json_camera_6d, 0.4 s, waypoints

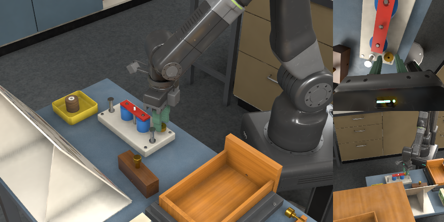R -14 30 1152, -1 79 62, 45 -55 71, 34. Camera 1641, 1 -78 -62
{"arm": {"position": [-0.014, 0.030, 1.152], "rotation": [-0.892, -0.289, 0.347, 0.451, -0.546, 0.706], "gripper": 0.034}}

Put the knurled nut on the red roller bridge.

{"arm": {"position": [-0.014, 0.041, 1.161], "rotation": [-0.893, -0.297, 0.337, 0.449, -0.546, 0.708], "gripper": 0.034}}
